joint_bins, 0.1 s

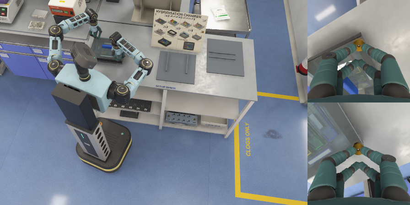R joints 82 12 -79 87 -99 99 -1, 460 11 86, 0 -1 -100, -27 -96 1, 7, tips 18 -13 130, 19 11 131, -19 6 130, -19 -4 130. L joints 99 39 -104 67 -80 85 16, 586 275 87, 0 0 -100, 98 -19 0, 8, tips 20 12 131, 19 -12 132, -19 -5 130, -19 4 130. Torso joints 662. Base. Camera -601 -697 1660, 45 17 -88, 40 -92 3

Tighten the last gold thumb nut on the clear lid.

127 125 129 125 125 128 171 0 128 128 128 128 128 128 128 128 128 128 128 128 127 131 130 131 126 129 85 0 128 128 128 128 128 128 128 128 128 128 128 128 128 128 128 128
